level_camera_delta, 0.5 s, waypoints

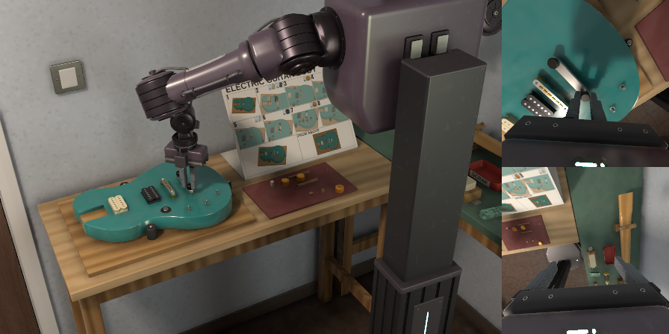R 487 636 1672, 0 100 0, 93 0 38, 110. L -206 947 1458, 0 100 0, 95 0 -32, 17. Base. Camera 1045, -2 52 85, 100 3 0

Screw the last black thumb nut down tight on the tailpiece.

R500500500 L501500500500626500483
